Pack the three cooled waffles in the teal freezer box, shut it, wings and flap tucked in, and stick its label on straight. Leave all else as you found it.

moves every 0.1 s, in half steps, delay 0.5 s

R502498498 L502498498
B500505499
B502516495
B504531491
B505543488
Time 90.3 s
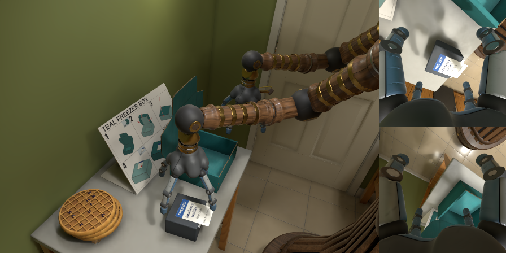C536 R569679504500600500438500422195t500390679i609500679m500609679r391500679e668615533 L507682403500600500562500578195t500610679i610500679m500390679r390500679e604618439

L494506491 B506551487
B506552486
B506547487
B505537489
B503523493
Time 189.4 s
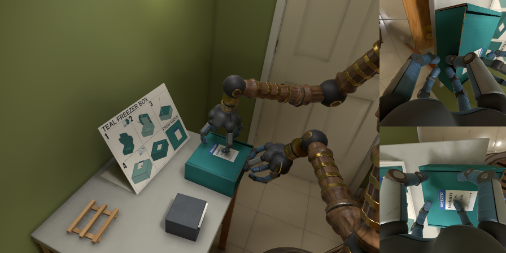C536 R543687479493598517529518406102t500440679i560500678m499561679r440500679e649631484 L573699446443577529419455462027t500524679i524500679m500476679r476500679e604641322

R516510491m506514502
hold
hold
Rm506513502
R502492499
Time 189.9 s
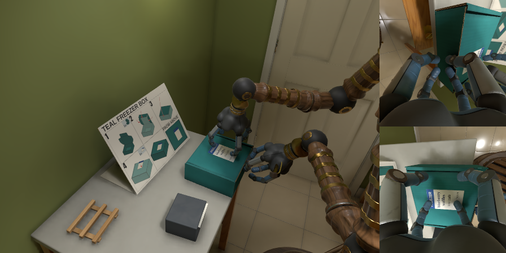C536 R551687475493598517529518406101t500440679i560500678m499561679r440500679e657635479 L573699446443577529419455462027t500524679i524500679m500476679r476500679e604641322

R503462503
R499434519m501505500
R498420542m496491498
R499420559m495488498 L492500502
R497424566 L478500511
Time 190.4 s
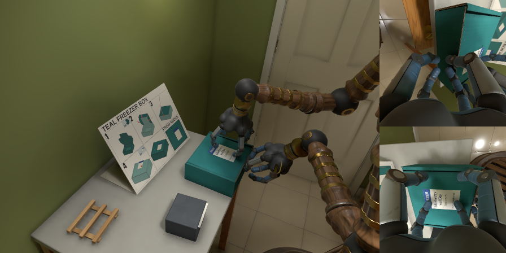C536 R553688473494598517529518406101t500440679i560500678m500561679r440500679e659636478 L573699446443577529419455462027t500524679i524500679m500476679r476500679e604641322

R497432561m498495499 L467498516
R499442552m499497500 L464498519
R498460536 L464500519r499501500
R500482515 L465500517t500501501
L481484499499500498500
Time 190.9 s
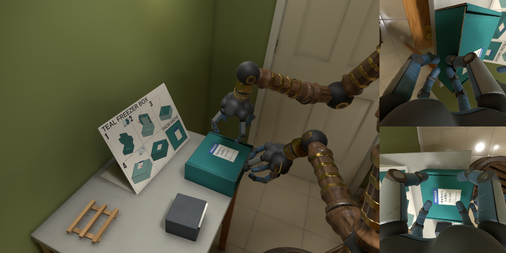C536 R553671482493598519530520407106t500440679i560500678m502565679r440500679e656632486 L572699446443577529419455462027t500523678i524500679m500476679r477499679e604641322

L507456475499500496500
L512434457496500493500
L492422446495500491500
R501498498 L472416442495500491500
L464414442495500491500
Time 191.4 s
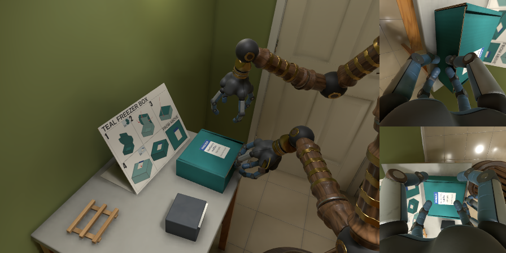C536 R552659494494598518530520407100t500440679i560500678m500560679r440500679e653626494 L563699451443577529419455462027t500523678i524500679m500476679r477500678e603642327

L463420446496498493500
L469432453496498493500
L480454468
L492478486
hold
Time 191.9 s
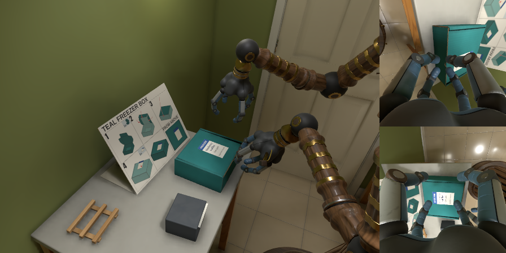C536 R552659493494598519530520407100t500440679i560500678m500560679r440500679e653627494 L561682441449581527416459463028t500524679i524500679m500476679r476500679e606640319

L501500498498500501500
hold
hold
hold
hold
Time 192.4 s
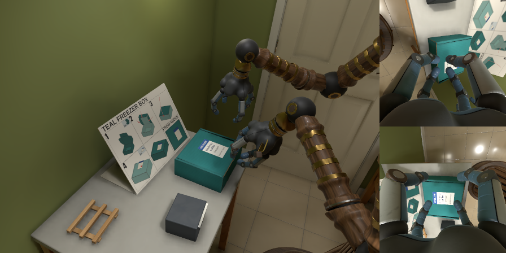C536 R552659493494598519530520407100t500440679i560500678m500560679r440500679e653626494 L554667431453585525414463464028t500524679i524500679m500476679r476500679e607639316

R501498498
hold
hold
R501500498
hold
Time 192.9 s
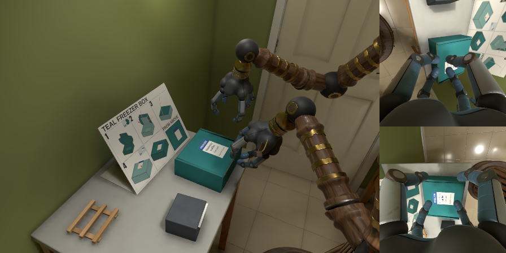C536 R552659493494598519530520407100t500440679i560500678m500560679r440500679e653626494 L554667431453585524414463465028t500524679i524500679m500476679r476500679e607639316

hold
hold
hold
hold
hold
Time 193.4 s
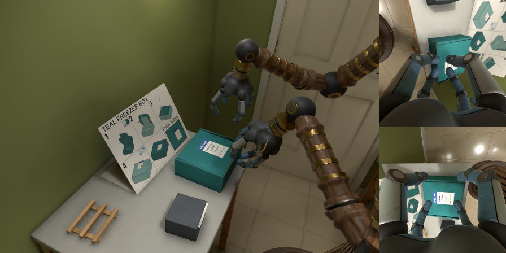C536 R552658493494598519530520407100t500440679i560500678m500560679r440500679e653626494 L554667431453585524414463465028t500524679i524500679m500476679r476500679e607639316

done
